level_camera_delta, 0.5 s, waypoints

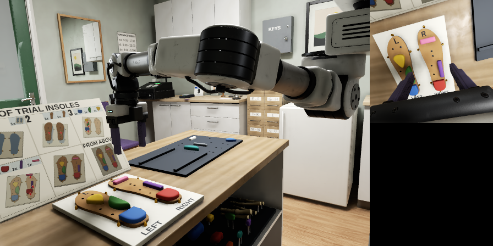R -164 184 698, -1 100 -1, 60 1 80, 80. Base. Camera 327, -1 18 98, 100 5 0

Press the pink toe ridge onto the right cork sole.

done
